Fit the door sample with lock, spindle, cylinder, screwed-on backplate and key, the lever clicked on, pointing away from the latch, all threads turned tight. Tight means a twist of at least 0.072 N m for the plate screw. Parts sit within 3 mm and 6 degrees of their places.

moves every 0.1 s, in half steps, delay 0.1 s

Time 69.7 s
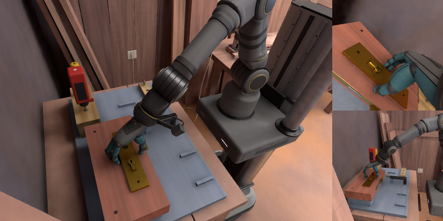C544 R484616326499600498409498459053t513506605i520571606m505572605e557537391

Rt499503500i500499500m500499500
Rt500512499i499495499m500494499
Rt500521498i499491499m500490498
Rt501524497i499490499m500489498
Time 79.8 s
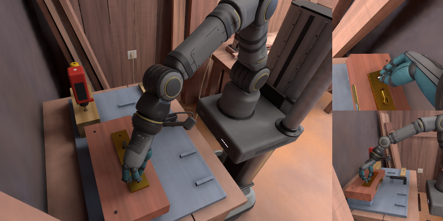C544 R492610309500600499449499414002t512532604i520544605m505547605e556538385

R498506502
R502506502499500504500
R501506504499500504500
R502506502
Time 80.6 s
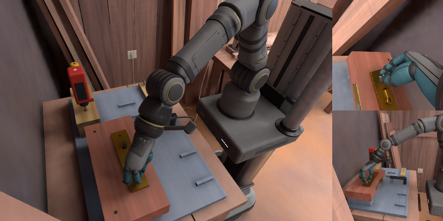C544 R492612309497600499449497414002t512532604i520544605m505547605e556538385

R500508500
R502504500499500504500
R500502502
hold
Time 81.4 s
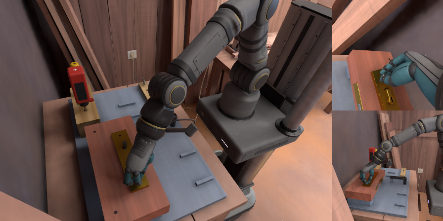C544 R492614309494600498449496414002t512532604i520545605m505547605e557538385

Rt500499500i500501500m500501500
Rt500498500i500502500m500502500
Rt500498500i500503500m500503500
Rt500497500i500504500m500503500
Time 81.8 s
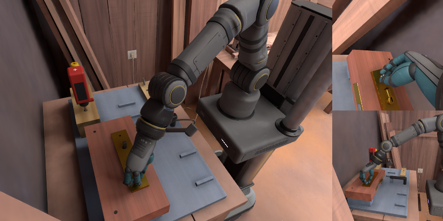C544 R492614309494600498449496414005t512530605i520546606m505549606e557538385

Rt500497500i500504500m500503500
Ri500504500
Ri500504500
Rt501499500i500502500
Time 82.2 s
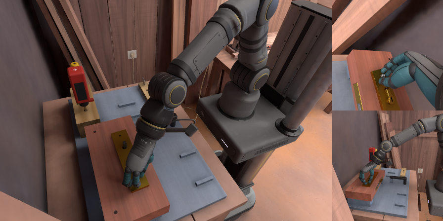C544 R492614309494600498449496414012t512527605i520550606m505552606e557538385

hold
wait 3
R495476505
R487454514500500498500
R461452541
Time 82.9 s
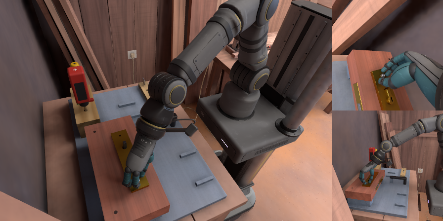C544 R492613309494600499449496414013t513526605i520552606m505552606e557538386

R434470568501500496500
R416486586501500494500
R410494593502500492500
R415502588501500494500
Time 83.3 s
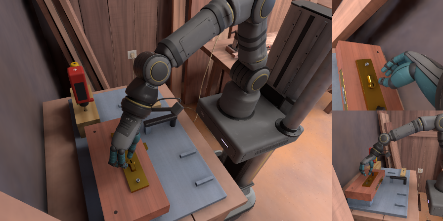C544 R482606319496600499449497414013t513526605i520552606m505552606e555538389

R423514580501500494500
R447532558
R470544534
R490544516
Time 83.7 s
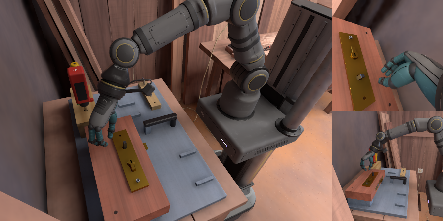C544 R469609334500600500449500414013t513526605i520552606m505552606e547541392

R500536508
R505520505
R507508506
R505500503
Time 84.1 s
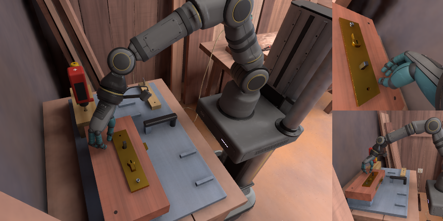C544 R468616336500600500449500414013t513526605i520552606m505552606e545543392

hold
hold
hold
hold
R497474503t500498500i500502500m500502500
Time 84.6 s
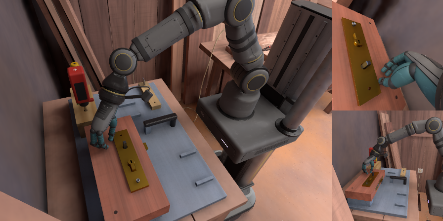C544 R468616336500600500449500414013t513526605i520552606m505552606e545542393

R499454512
R513452544
R528470578
R543488605
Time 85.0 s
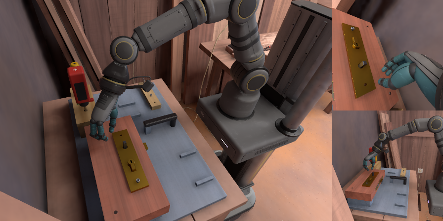C544 R470609341500600500449500414017t512525605i520554606m505554606e548540394

R546500616
R548508621
R546514620
R544520620
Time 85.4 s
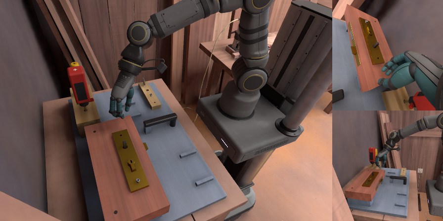C544 R478609361500600500449500414017t512524605i520554606m505554606e559535400

R541524621
R539526621
R539526621
R539528621
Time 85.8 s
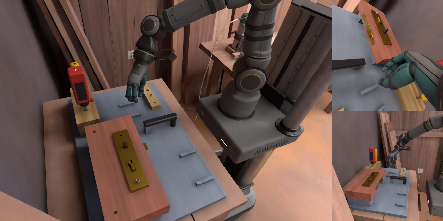C544 R485613383500600500449499414017t512524605i520554606m505554606e566533402

R538530619
R536538610
R531550595
R521556564
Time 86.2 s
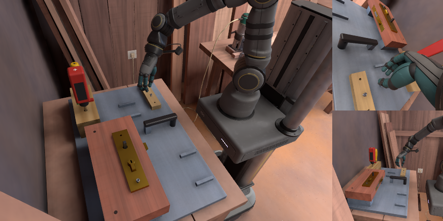C544 R492619404500600500449499414017t512524605i520554606m505554606e567533405

R511556535
R503538513500500500500
R501518504
hold
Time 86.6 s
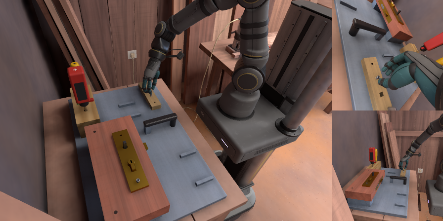C544 R494628411500600499449499414017t512524605i520554606m505554606e562535408

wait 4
R498500498
hold
hold
hold
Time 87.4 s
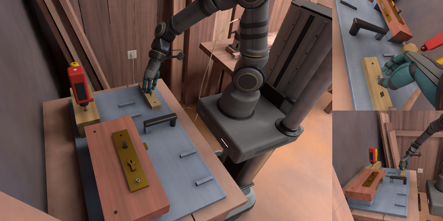C544 R494628410500600500449500414017t512524605i520554606m505554606e562535409

R498510500
R498520502500502500500
R498526502
R500524502
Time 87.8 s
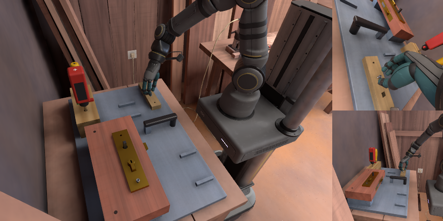C544 R494630410500600499448499414017t512524605i520554606m505554606e561535409

R500516500
hold
hold
hold
Rt500506500i500494500m500494500
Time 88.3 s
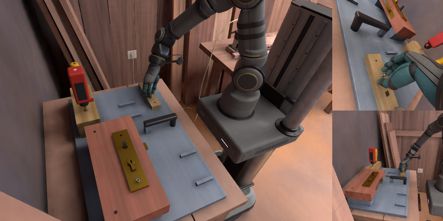C544 R494633411500600500448499415017t512524605i520554606m505554606e559536410

hold
Rt500506500i500494500m500494500
Rt500506500i500493500m500494500
Rt500505500i500494500m500494500
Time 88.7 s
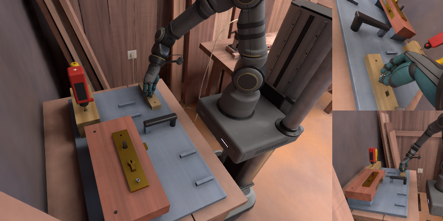C544 R494633411500600500448500415006t513530605i520548606m505548606e559536410

Ri500494499m500494499
Rt501504498i499498498m500499498
Rt501503498
Ri499500499m500500499
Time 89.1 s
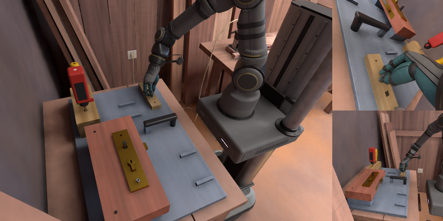C544 R494633411500600500448500415001t513531605i521544606m505545606e559536410

Rt500503499
hold
hold
R498482500
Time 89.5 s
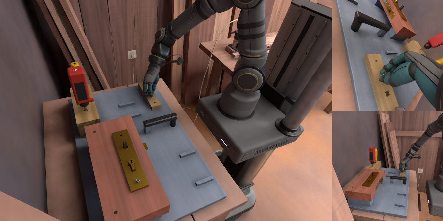C544 R494633411500600500448500415002t513532604i520546605m505546605e559536410

R498464498
R497444485
R497436467
R494424441
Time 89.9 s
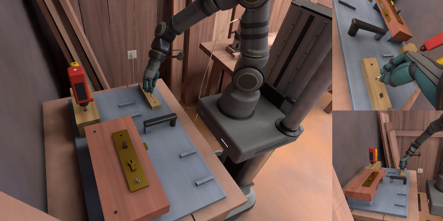C544 R494626409500600500448500415002t513532604i520546605m505546606e563535408

R493418421500500498500
R485424401
R479438389
R470458381
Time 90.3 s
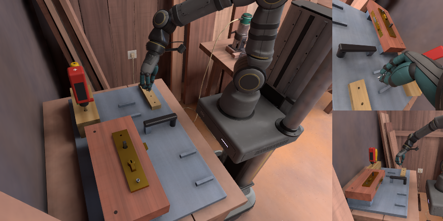C544 R492612394500600500448500415002t513532604i520546605m505546606e572533403

R467470376
R466480374
R464482375
R462488381
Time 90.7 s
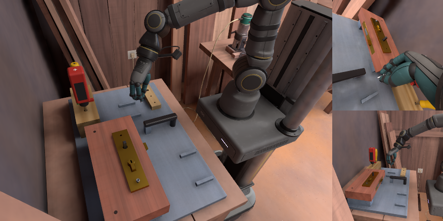C544 R487607372501600500448501415002t513532604i520546605m505546605e571533401

R463494390
R463504404
R462512420
R465518435
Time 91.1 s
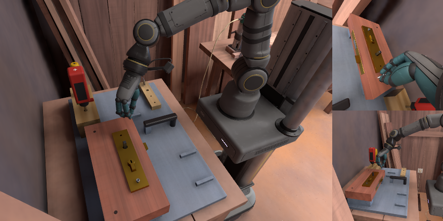C544 R481606352501600500448501414002t513532604i520546605m505546605e563534399

R470518449
R481512467
hold
hold
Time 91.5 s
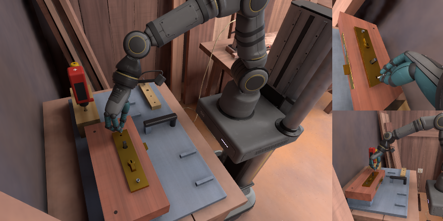C544 R476609344501600500448500415002t513532604i520546605m505546605e555537397

hold
hold
hold
hold
R500500502
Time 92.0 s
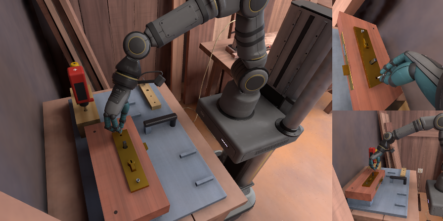C544 R476609343500600500448500415002t513532604i520546605m505546605e555537397

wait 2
R502500500
R504502501
R504504501
R500506500
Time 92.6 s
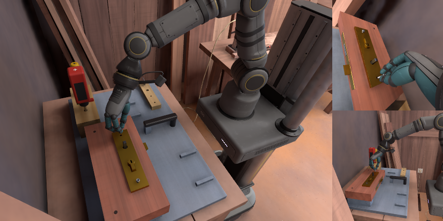C544 R476609344501600500448500415002t513532604i520546605m505546605e555537397

R498506500
R498506500500500502500
R498506500
R500506502497500503500
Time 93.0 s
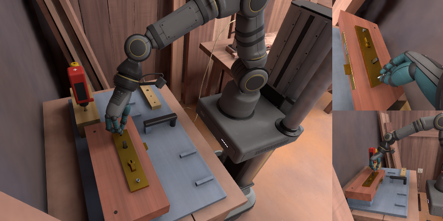C544 R476610343500600500448500414002t513532604i520546605m505546605e555537397

R500506502497500503500
R502506502497500503500
R502506502
R502506502500500502500
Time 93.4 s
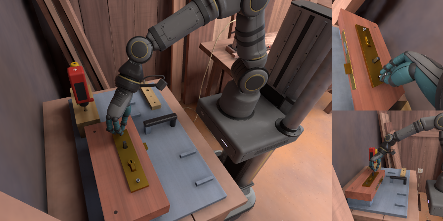C544 R476612344498600498448497414000t513533604i520545605m505545605e555537397

R500506502500500502500i500499500
R498508500499500504500
R498508500497500503500
R500508502497500503500
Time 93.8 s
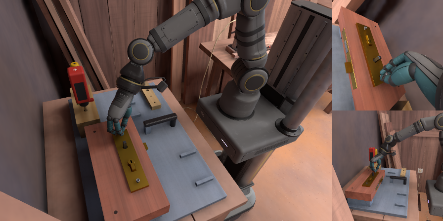C544 R476613344496600498448496414000t513534604i520544605m505545605e555537397

hold
R502502502
hold
hold
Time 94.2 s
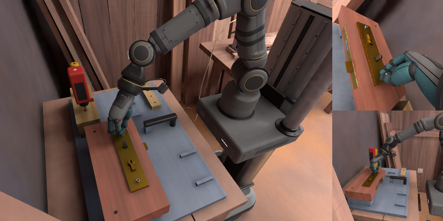C544 R477614344495600497448495415000t513534604i520544605m505545605e556537398

hold
R498496500
R498492500
R500488500
R500488500
hold
